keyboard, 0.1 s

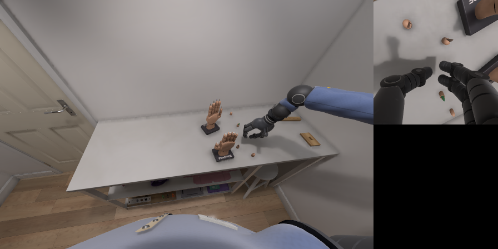R 408 662 496, -19 97 16, -93 -23 30, 11, tips 0 -18 177, 15 16 178, -15 16 178. Base. Camera 1608, 0 75 67, 100 1 0

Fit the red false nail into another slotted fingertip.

> d24 w13 k1 e7 x1
